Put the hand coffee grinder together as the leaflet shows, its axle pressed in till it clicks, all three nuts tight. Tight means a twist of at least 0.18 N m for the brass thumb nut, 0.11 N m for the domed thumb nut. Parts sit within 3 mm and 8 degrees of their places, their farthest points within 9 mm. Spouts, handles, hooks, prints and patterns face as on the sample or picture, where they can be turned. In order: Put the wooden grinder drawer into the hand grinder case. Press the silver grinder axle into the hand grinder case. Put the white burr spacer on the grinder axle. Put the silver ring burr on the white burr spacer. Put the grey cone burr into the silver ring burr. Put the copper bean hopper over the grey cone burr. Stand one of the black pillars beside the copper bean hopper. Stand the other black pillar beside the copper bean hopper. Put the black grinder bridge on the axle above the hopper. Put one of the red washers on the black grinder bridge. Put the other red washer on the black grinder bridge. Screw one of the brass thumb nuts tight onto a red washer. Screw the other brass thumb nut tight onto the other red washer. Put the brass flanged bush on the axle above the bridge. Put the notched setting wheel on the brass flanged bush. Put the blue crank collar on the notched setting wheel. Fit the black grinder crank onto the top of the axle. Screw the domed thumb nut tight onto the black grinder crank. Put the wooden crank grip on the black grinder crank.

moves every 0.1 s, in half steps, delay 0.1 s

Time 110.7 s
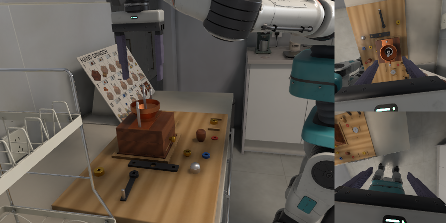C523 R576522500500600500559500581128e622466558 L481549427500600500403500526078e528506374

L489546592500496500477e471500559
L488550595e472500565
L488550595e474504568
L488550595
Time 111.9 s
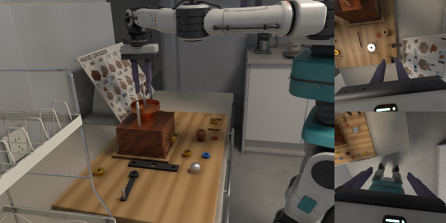C523 R576522500500600500559500581128e622466558 L474579487500600499402501522033e516513425

L497512514
L498508504
L500504500
hold
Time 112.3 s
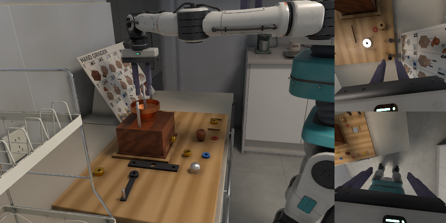C523 R576522500500600500559500581128e622466558 L473582491500600499402500521033e517515430

L500500500
hold
L500502500
L500514500
L501526502502500499500
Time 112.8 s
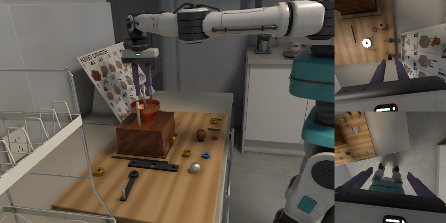C523 R576522500500600500559500581128e622466558 L473583491500600500402500521033e517515430

L501536502e500510500
L500540500
L500532500
L500520500
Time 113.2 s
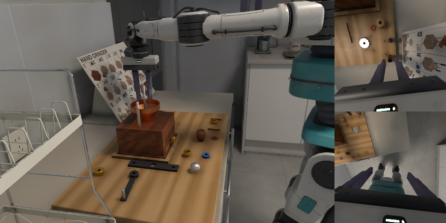C523 R576522500500600500559500581128e622466558 L474590491500600500402500521033e517518430

hold
L500502500
L500500500500500500467
hold
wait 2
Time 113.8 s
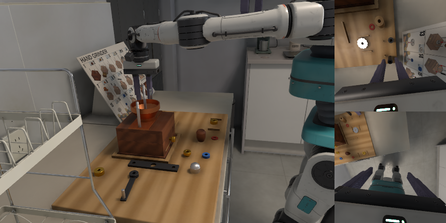C523 R576522500500600500559500581128e622466558 L474593491500600500402500522033e517519430

hold
hold
L500498500
L499488498
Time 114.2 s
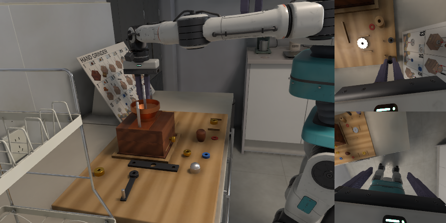C523 R576522500500600500559500581128e622466558 L474593491500600500402500522016e517519430

L501474494
L506456482
L509444469
L511438446
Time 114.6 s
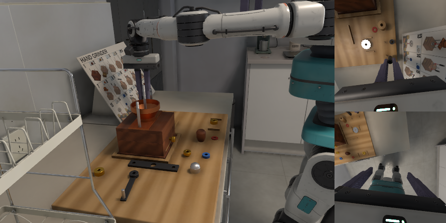C523 R576522500500600500559500581128e622466558 L474586489500600500402500521016e517517427

L516438431
L518438423
L519438422e504470424
L519438422
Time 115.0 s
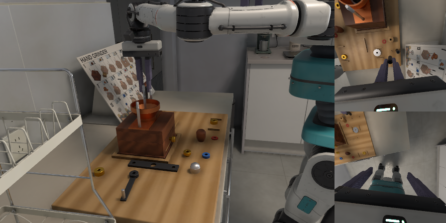C523 R576522500500600500559500581128e622466558 L477572474499600501402499521016e516512411

L519438422
L519438422
L518438423
L518438423
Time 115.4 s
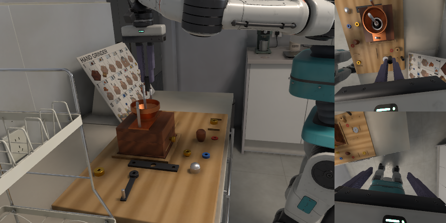C523 R576522500500600500559500581128e622466558 L482558456500600501402500521016e519507394

L517440426
L515450437
L511462453
L506482472
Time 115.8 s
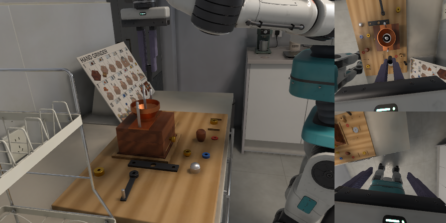C523 R576522500500600500559500581128e622466558 L485546442500600501402500522016e523505383

L503498486
L501506494
L500506500
L498504501
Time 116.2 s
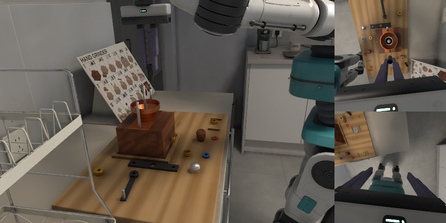C523 R576522500500600500559500581128e622466558 L486546439500600500402500522016e525505380

hold
hold
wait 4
L501506494
L501510490
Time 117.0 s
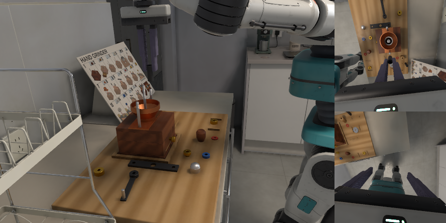C523 R576522500500600500559500581128e622466558 L486546439500600500402500522016e525505380

L498512489
L498512489
L499512491
L501512497
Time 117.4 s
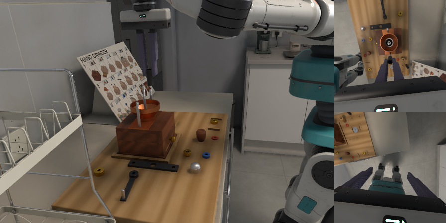C523 R576522500500600500559500581128e622466558 L485549436500600500402500521016e526506378

L500514500
L498516501
L500522500
L500526500
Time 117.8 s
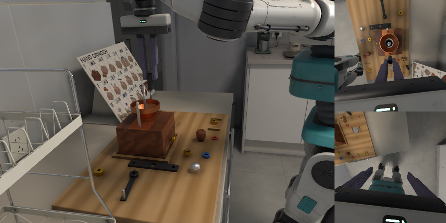C523 R576522500500600500559500581128e622466558 L485553436500600500402500522016e526507377

L500524500
L500518500e502498496
L500510500
hold
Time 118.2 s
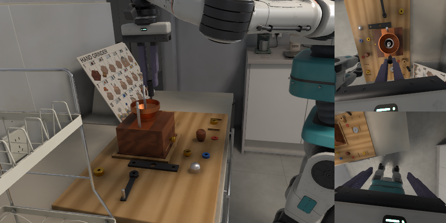C523 R576522500500600500559500581128e622466558 L485557436500600500402500521016e526508376

hold
hold
L500512500
L500528500
L500544500
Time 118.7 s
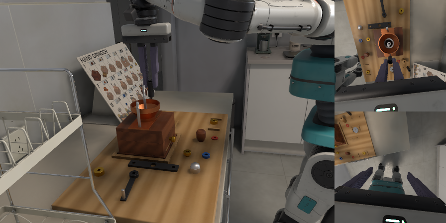C523 R576522500500600500559500581128e622466558 L485559436500600500402500522016e527508376

L500554500
L500544500
L500526500
L500510500
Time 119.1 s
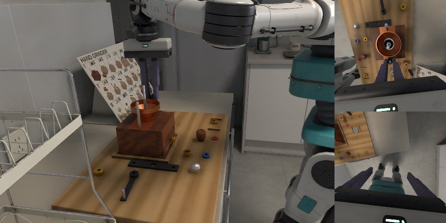C523 R576522500500600500559500581128e622466558 L485569436500600500402500522016e527511375

hold
hold
L500502500500500500510
hold
hold
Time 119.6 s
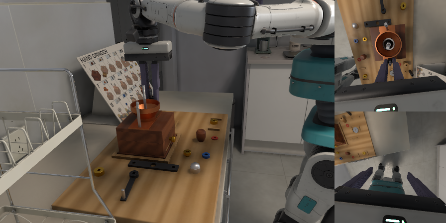C523 R576522500500600500559500581128e622466558 L485570436500600500402500522016e527511374

hold
L500492500
L500478500
L500460500
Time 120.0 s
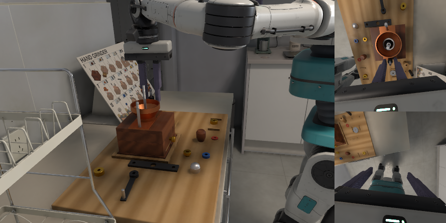C523 R576522500500600500559500581128e622466558 L485569436500600500402500522026e527511374

L500442500
L496440509498502501507
L489456521
L481482538500500500500e481484538
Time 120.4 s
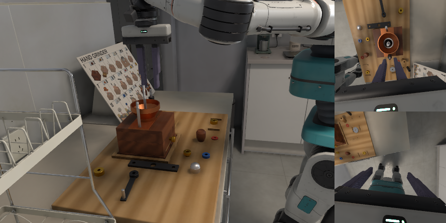C523 R576522500500600500559500581128e622466558 L485557438500600500403500522026e526509376

L472510553
L466534566
L463554573
L461564574
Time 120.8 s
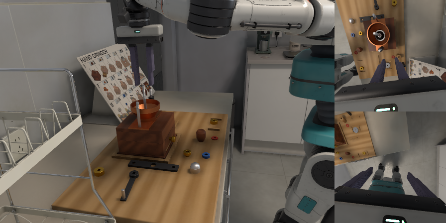C523 R576522500500600500559500581128e622466558 L479559448500600500402500522033e521507387

L460566575
L460564572
L463562568
L471552556
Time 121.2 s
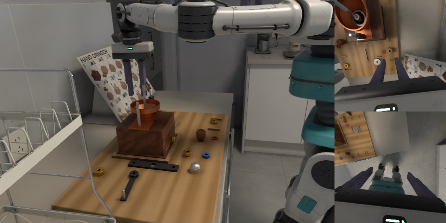C523 R576522500500600500559500581128e622466558 L470575466501600500402501522033e516511405

L480536536
Re499500498 L488522519e499502524
L495514508
hold
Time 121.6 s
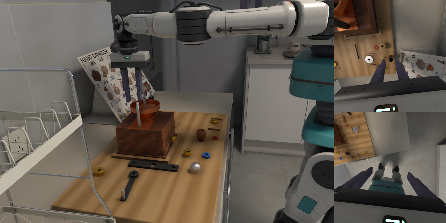C523 R576522500500600500559500581128e622466558 L466582473500600500402500522033e516514416

L499502498
hold
hold
L498514501
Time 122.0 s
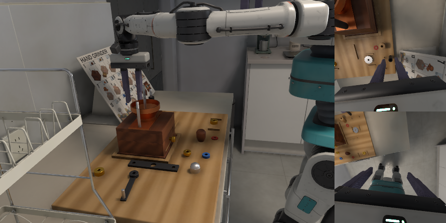C523 R576522500500600500559500581128e622466558 L466583473500600500402500522033e516514416

L498528501
L500538500
L500540500
L500532500
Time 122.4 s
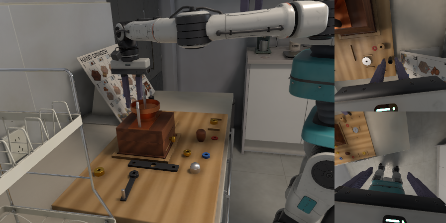C523 R576522500500600500559500581128e622466558 L466589473500600500402500522033e516517416

L498518501
L498508501
hold
L503500501
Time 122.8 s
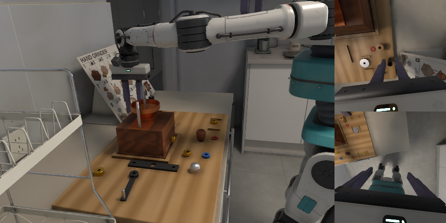C523 R576522500500600500559500581128e622466558 L466593473500600500402500522033e516519417

L503500501500500500467
L500500500
hold
hold
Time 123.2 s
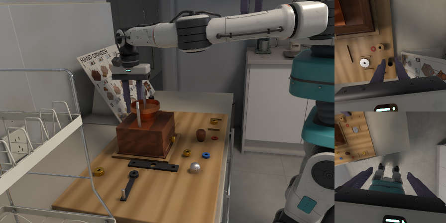C523 R576522500500600500559500581128e622466558 L466593473500600500402500522032e516519417

hold
hold
L500498500
L501488497
L500472493
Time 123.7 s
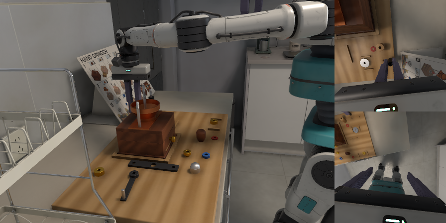C523 R576522500500600500559500581128e622466558 L466593473500600500402500522016e516519417

L505454478
L508438460
L511430441
L513428430e508466434
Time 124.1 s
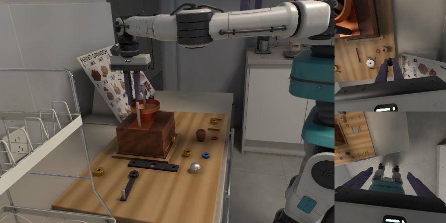C523 R576522500500600500559500581128e622466558 L467581467499600500402499522016e516515410

L516430424e511466432
L516432424
L516432424
L515432422499500498500
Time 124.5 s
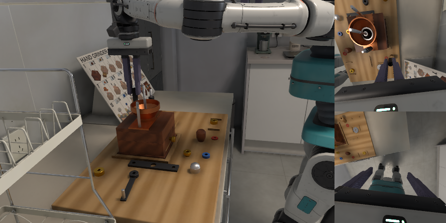C523 R576522500500600500559500581128e622467558 L470568452499600500402499522016e518509395

L513430423
L514432425
L515434427
L515438429
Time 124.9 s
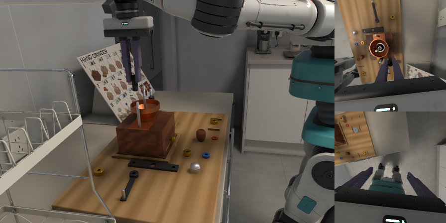C523 R576522500500600500559500581128e622467558 L474551433500600500402500522016e523506383

L514452432
L512470436
L511492439
L511510439
